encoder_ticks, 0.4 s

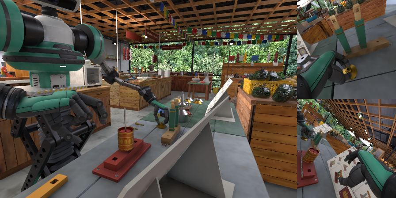R joints -8 47 5 108 107 -46 -63, 459 -240 196, 37 45 -81, 52 62 59, 56, tips 15 12 124, 24 82 125, 6 83 125, -10 40 66, -21 39 60. L joints -13 48 -7 106 33 -36 38, 441 318 30, 15 -26 -95, -98 -18 -10, 16, tips 14 -31 124, 24 -62 125, 6 -63 125, -10 -40 59, -21 -40 54. Torso joints 352. Base. Camera 730 -495 336, -41 89 -19, 91 42 1
1960,2587,2104,3276,3265,1523,1332,56,15,12,124,24,82,125,6,83,125,-10,40,66,-21,39,60,1896,2596,1964,3250,2425,1642,2479,16,14,-31,124,24,-62,125,6,-63,125,-10,-40,59,-21,-40,54,352,0,0,2048

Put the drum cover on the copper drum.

1960,2587,2105,3275,3266,1523,1332,57,15,11,124,24,83,125,6,83,125,-10,40,66,-21,39,60,1890,2617,1987,3312,2434,1591,2497,1,16,-41,122,23,-58,123,6,-58,123,-10,-40,58,-21,-41,52,352,0,0,2048
